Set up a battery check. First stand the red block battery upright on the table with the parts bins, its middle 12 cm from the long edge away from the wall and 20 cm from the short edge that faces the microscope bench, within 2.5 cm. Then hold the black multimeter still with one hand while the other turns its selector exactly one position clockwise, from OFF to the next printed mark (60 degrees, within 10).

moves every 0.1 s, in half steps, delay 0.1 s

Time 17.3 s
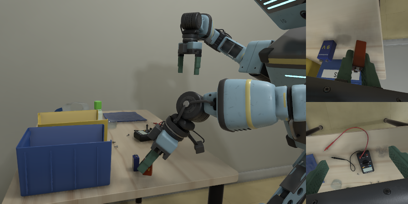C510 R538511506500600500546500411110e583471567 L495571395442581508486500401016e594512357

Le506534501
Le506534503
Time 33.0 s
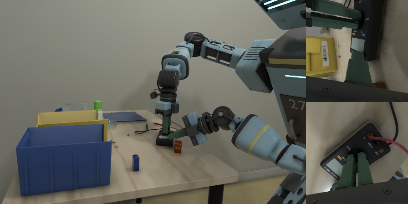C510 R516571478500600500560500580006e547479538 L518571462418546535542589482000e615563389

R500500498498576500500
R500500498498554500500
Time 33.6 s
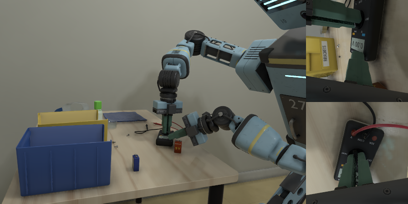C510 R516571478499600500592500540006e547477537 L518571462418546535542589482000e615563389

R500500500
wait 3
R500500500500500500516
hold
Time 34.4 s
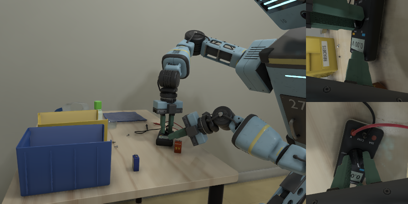C510 R516571478499600500592501540022e547477537 L518571462418546535542589482000e615563389

R498496500500502500506 L500504500
R499486496500506500500 L502488498
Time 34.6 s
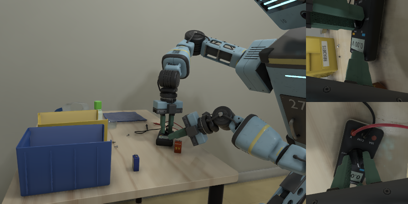C510 R516571478499600500592500540028e547477537 L518571462418546535542589482000e615563389

R499480494498514498514 L513466494
R499486490498524498500 L534440486
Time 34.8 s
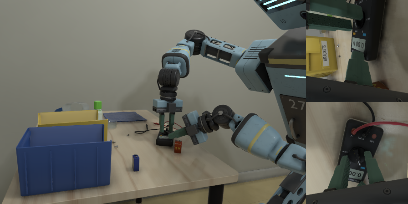C510 R515569478499600500592501538028e547476537 L518570462419547535543588481000e615563389

R498494488500530500515 L551434478500498500540e506506472
R500496488500532500500 L560438473e508506469
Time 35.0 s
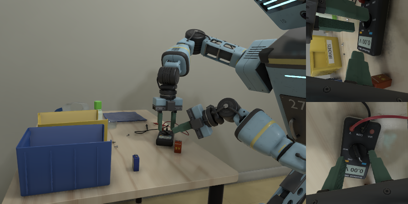C510 R515568477500600499595500530042e547476537 L521564460419547535543588481000e615563387

R500498488500532500515 L556448475e508506473
R498498488500532500500 L541464483
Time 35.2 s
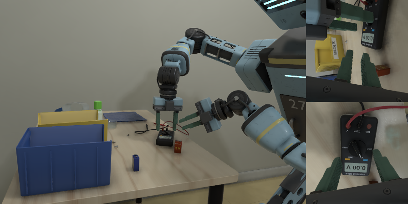C510 R515567475500600499599500515064e547475536 L529555457419547534543588482024e616564384

R498498488500530498513 L523480491
R499498490500528498500 L511492495
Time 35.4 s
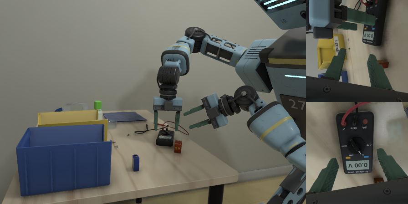C510 R515567474500600500600500503078e546474534 L533552455419547534543588482040e616564382

R499502492500524500500
R499508496
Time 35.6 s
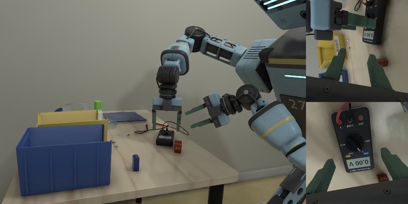C510 R515567473500600500600499495083e546473533 L534552455419547534543588482040e616565382

R500518498500504500500
R502532500
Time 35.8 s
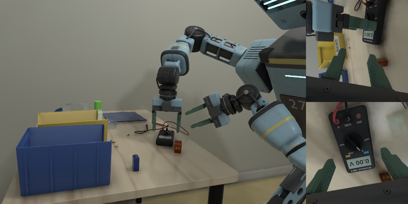C510 R515568472500600500599500490083e545473532 L534552455419547534543588482040e616565381

R500540500
R500542500
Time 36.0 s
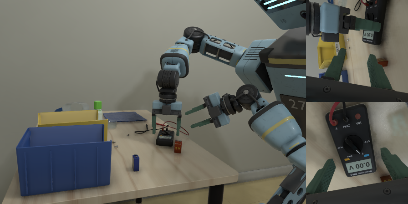C510 R515572472500600500599500489083e544474531 L534552455419547534543588482040e616565382

R500532500
R500516500
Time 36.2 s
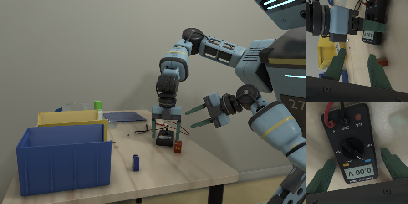C510 R515576472500600500599500489083e543476529 L534552455419547534543588482040e616565382

R500504500
hold
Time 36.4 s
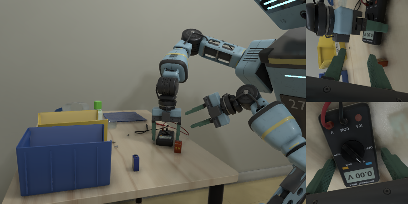C510 R515577472500600500599500489083e542477529 L534551455419547534543588482040e616565382

R500500500500500500460
R500500500500500500460
R500500500500500500460
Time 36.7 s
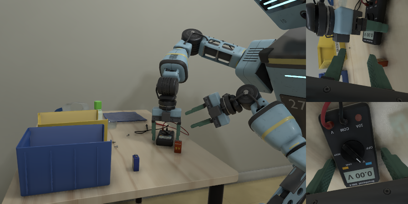C510 R515577472500600500599500489076e542477529 L534551455419547534543588482040e616564382

R500500500500500500460
R500500500500500500490
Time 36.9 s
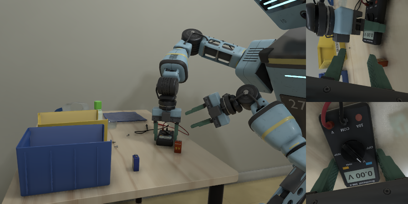C510 R515577472500600500599500489067e542477529 L534552455419547534543588482040e616564382

R500500500500500500490
R500500500500500500490
hold
R500496502500502500500
R493490505500510500500
R487486506500518500500
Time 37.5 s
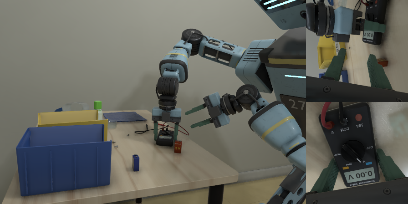C510 R515577472500600500599500489067e542477529 L534552455419547534543588482040e616565382

R479492509500528498500
R474496513500534500500
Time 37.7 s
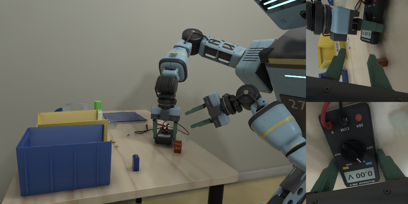C510 R514576473500600499599500484067e543477530 L534552455419547534543588482040e616565382

R474498515500538500500
R474498515500538500500
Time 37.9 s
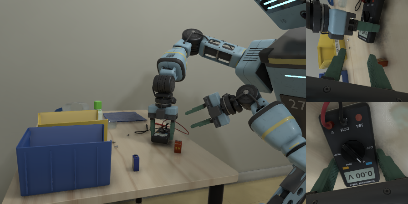C510 R511575474500600499595499470067e543477530 L534552455419547534543588482040e616565382

R472500513502538500500
R474500513502536500500
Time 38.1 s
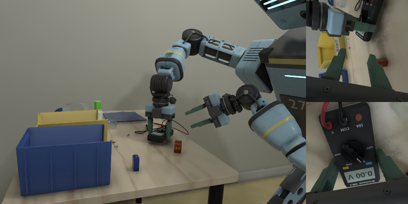C510 R508575475500600499591499459067e543477530 L534552455419547534543588482040e616565382

R474500513500536500500
R474500515500538498500 L500500500
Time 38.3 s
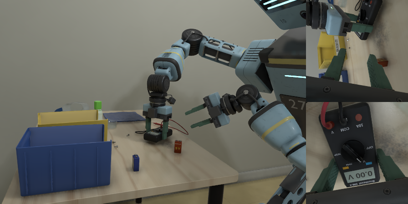C510 R505575477500600500583500444067e543477529 L534552455419547534543588482040e616565382

R474500515500538498500
R474500513500536500500
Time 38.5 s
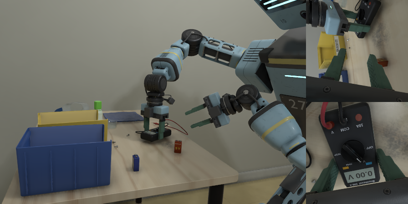C510 R502575478500600499574499433067e542478529 L534552455419547534543588482040e616565382

R476500513502532500500
R480502512502526500500
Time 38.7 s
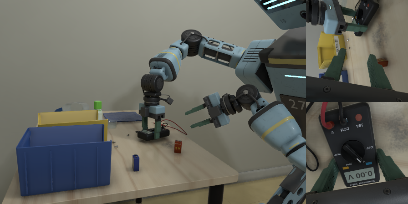C510 R500575479501600499566499425067e542478529 L534552455419547534543588482040e616565382

R489510507500514500500
R498514502500506500500
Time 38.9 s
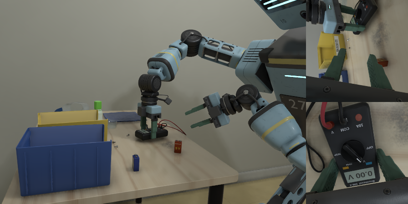C510 R497576481500600500556500417067e542478528 L534552455419547534543588482040e616565382

hold
hold
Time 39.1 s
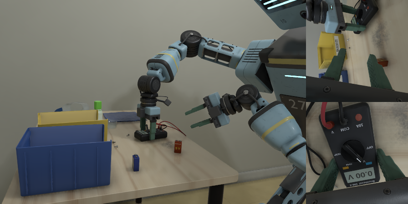C510 R496577481500600499554499416067e541479528 L534552455419547534543588482040e616565382

R500500500500500500500
hold
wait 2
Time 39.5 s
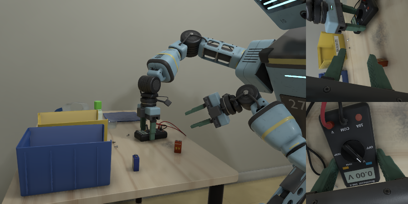C510 R496577481500600500553500415067e541479528 L534552455419547534543588482040e616565382

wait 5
R500500500500500500521
hold
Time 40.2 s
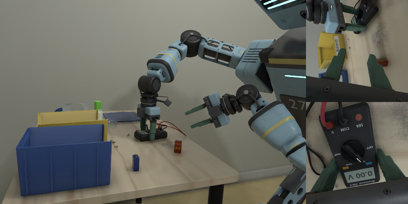C510 R496577481500600500553500415067e541479528 L534552455419547534543588482040e616565382

hold
hold
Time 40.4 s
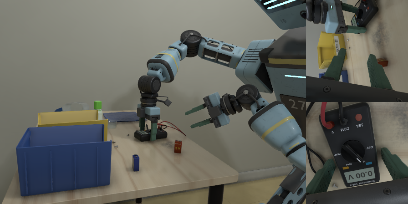C510 R496577481500600500553500415088e541479528 L534552455419547534543588482040e616565382

R500494500
R500484500500498498500
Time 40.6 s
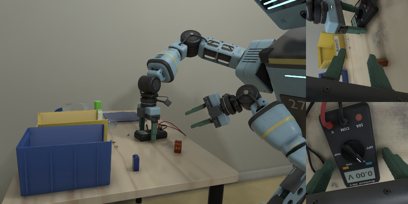C510 R496577481500600500553500415088e541479528 L534552455419547534543588482040e616565382

R500466500
R500446500
